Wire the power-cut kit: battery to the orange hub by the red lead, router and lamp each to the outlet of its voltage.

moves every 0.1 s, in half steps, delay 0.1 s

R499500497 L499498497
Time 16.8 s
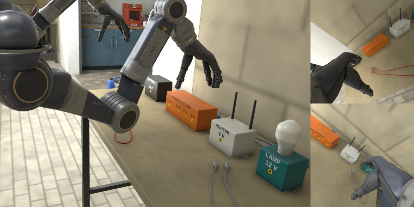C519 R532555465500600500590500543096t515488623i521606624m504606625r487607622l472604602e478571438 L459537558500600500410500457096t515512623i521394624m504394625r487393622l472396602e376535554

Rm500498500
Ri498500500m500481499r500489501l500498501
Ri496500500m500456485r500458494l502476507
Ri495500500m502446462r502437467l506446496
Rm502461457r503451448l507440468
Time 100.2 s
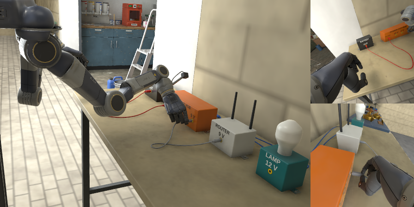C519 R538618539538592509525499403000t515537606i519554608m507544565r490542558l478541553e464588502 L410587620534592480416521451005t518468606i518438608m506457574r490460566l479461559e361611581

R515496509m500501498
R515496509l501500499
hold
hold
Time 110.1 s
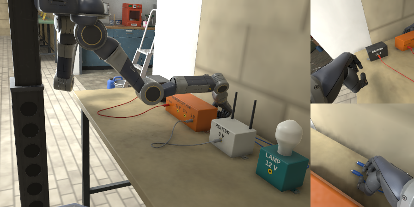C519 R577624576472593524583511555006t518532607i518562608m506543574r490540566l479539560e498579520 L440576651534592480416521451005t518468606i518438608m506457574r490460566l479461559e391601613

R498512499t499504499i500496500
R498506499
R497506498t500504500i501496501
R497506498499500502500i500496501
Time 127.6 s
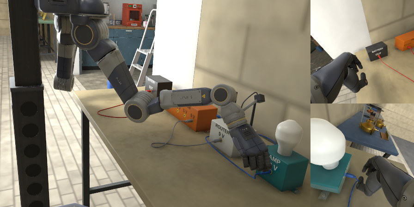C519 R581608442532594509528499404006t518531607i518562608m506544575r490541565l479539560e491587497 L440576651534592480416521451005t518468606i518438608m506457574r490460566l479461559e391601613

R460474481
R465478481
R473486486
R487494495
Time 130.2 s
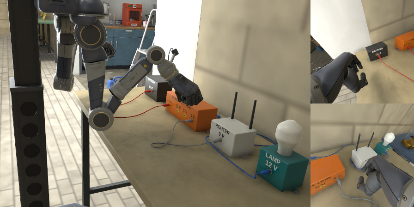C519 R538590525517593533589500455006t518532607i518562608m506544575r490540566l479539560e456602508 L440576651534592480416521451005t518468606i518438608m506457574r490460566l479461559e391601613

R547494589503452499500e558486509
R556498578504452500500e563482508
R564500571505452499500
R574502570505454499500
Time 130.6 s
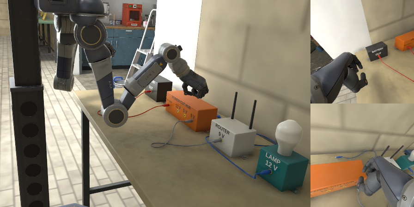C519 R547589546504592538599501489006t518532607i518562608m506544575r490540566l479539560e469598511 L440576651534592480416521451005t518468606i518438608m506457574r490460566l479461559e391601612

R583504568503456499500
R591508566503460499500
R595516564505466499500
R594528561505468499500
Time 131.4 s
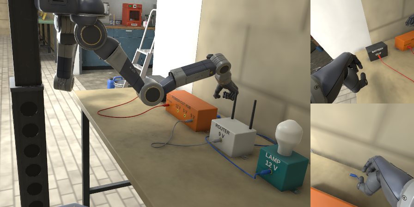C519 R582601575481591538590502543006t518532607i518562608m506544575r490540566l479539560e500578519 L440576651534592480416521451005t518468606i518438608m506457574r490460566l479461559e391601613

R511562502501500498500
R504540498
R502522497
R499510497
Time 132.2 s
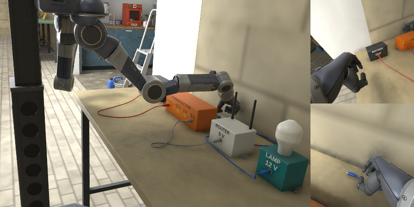C519 R586616577481590538589500545006t518532607i518562608m506544575r490540566l479539560e500577520 L440576651534592480416521451005t518468606i518438608m506457574r490460566l479461559e391601613

R495526520501492498500
R496534519501490498500
R497534510
R498528503
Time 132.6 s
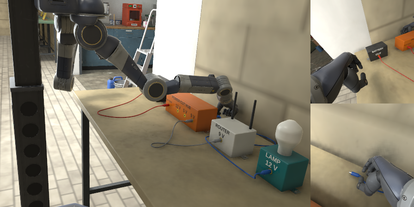C519 R586622581479590537587500550006t518532607i518562608m506544575r490540566l479539560e502575522 L440576651534592480416521451005t518468606i518438608m506457574r490460566l479461559e391601613

R498518499
R498510499t500504500i501496500
R498506499
Ri500495500
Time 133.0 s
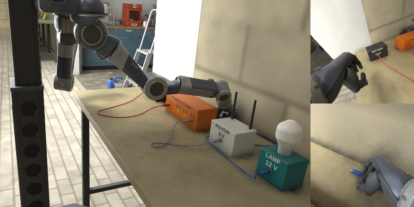C519 R585626582479590537587500550005t518533606i518561608m506544575r490540566l479539560e502574523 L440576651534592480416521451005t518468606i518438608m506457574r490460566l479461559e391601613

Rt499502500i500495500
Rt499502500i500495500
Rt499502500i500501500
Rt499499500i500499500
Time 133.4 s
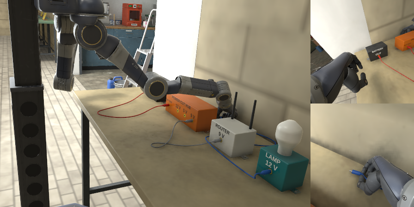C519 R586626582479590537587499550000t518536606i519556608m506544575r490540566l479539560e502574523 L440576651534592480416521451005t518468606i518438608m506457574r490460566l479461559e391601613

Rt500502498i501496498m500500498r500500498l500500498
R497502498m500500497r500500497
R497494498t500503499m500500497r500500497l501500497
R497480498i500496499m500500497r500500497
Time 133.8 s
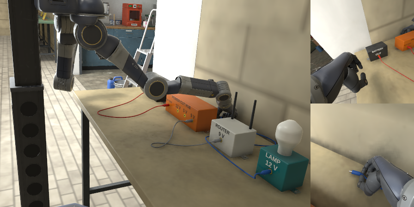C519 R586626582479590537587499550000t518536606i519555607m507544573r490540565l479539559e502574523 L440576651534592480416521451005t518468606i518438608m506457574r490460566l479461559e391601613

R498446499t500502500i500498499m500500497r500500497l501500498
R498412499m500500497r500501498l500500498
R499392497i500498499l500501498
R499388497
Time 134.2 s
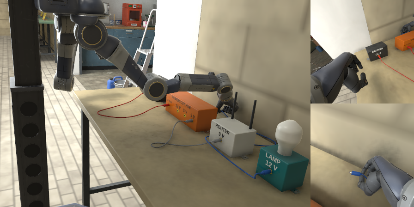C519 R585615582479590537587500550000t518536606i519554608m507544569r490540561l479539555e502575522 L440576651534592480416521451005t518468606i518438608m506457574r490460566l479461559e391601613

R498412499
R498446499i500497499
R498474499
hold
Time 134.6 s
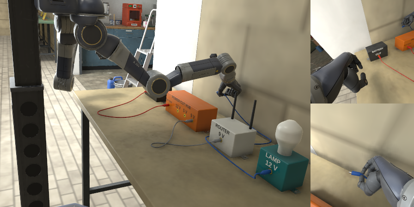C519 R585597582479591537587500550000t518536606i519554608m507544568r490541560l479540554e504571523 L440576651534592480416521451005t518468606i518438608m506457574r490460566l479461559e391601613

hold
hold
R488498481
R478496459500504500500
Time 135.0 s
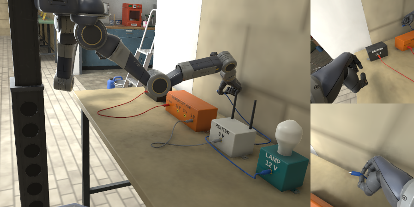C519 R585596581479591537587500550000t518536606i519554608m507544568r490541560l479540554e504571523 L440576651534592480416521451005t518468606i518438608m506457574r490460566l479461559e391601613

R467494438500508500500t500503499
R457492428500508500500i501497498
R453492423500510500500t501504498i501496498m500500499r500501499
R453494423499512502500i501495498m500500498r500501498l500501499
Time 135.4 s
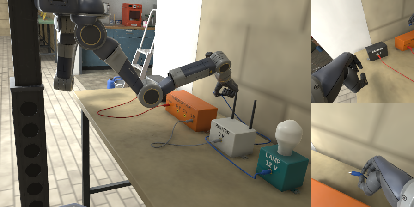C519 R579594569481591538589499546000t517536606i519554608m507544568r490541560l479540554e498580517 L440576651534592480416521451005t518468606i518438608m506457574r490460566l479461559e391601613

R451498422499514502500t501505497i501495497m500500497l500501498
R450500423500514500500i501494497m500500497r499501498
R447502426500516500500t500507497r499501498l500501498
R442506430499518502500i501494497m500501498r500501498
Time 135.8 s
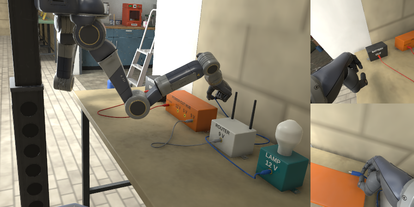C519 R567594551486591540594499534000t518536606i519553608m507544565r490542558l478541553e488589511 L440576651534592480416521451005t518468606i518438608m506457574r490460566l479461559e391601613

R439510435499520502500
R438512440499520502500
R445514451499518502500
R455512462500516500500
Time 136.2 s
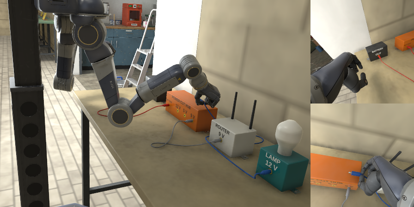C519 R554596537492591541598500519000t517536606i520553608m507545563r490543556l478542551e474597507 L440576651534592480416521451005t518468606i518438608m506457574r490460566l479461559e391601613

R462510470500514500500
R469510477499510502500t501505498i500496498
R482506487499506502500t501503499i500497499m500500501l500499501
Rm500499502r500499502
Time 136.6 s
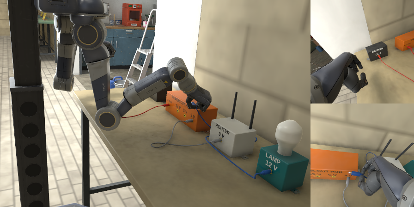C519 R547599531496591542600500510000t517536606i519553608m507545563r490543556l478542551e463600506 L440576651534592480416521451005t518468606i518438608m506457574r490460566l479461559e391601613

Rm500499503l501499502
Rr500499502
hold
hold
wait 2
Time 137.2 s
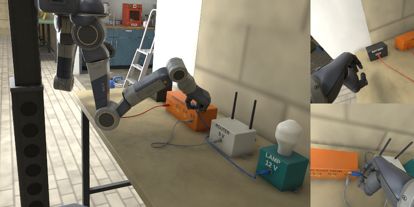C519 R547599531496591542600500510000t517536607i519554609m507544566r490541559l479541553e462600506 L440576651534592480416521451005t518468606i518438608m506457574r490460566l479461559e391601613

hold
hold
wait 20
B496501500
B485506500
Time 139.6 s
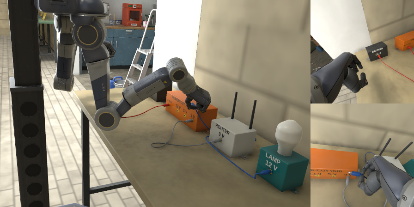C519 R547599531496591541600500510000t517536607i519554609m507544566r490541559l479541553e463600506 L440576651534592480416521451005t518468606i518438608m506457574r490460566l479461559e391601613

B471512500
R489494498501500498500 B459516500
R487492499 B452518500
B452518500
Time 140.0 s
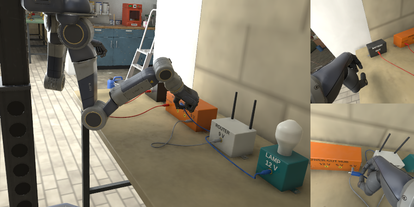C519 R532599530496591542600500510000t517536607i519554609m507544566r490541559l479541553e450601505 L425576650534592480416521451005t518468606i518438608m506457574r490460566l479461559e379601612

B459516500
B470512500
B485506500
hold
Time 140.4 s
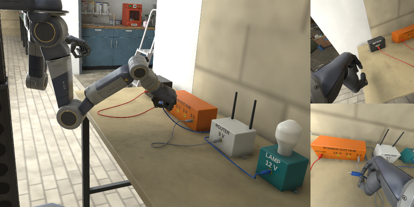C519 R513598528496591542600500510000t517536607i519554609m507544566r490541559l479541553e430601504 L407576649535592480416521451005t518468606i518438608m506457574r490460566l479461559e359601610

hold
hold
hold
hold
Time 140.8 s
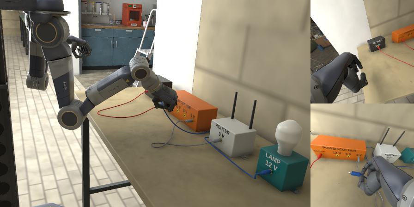C519 R515599528496591542600500510000t517536607i519554609m507544566r490541559l479541553e430601504 L408576649534592480416521451005t518468606i518438608m506457574r490460566l479461559e358601610

hold
hold
hold
hold
